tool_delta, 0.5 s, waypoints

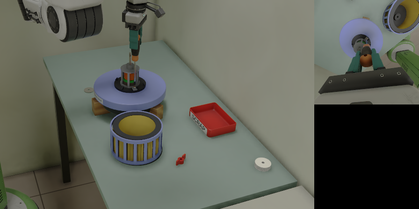R -51 703 1486, -2 100 1, -26 0 -97, 30. Base. Camera 998, 2 54 84, 100 -3 0

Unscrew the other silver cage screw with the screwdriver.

R517481487502500621491 B500500500
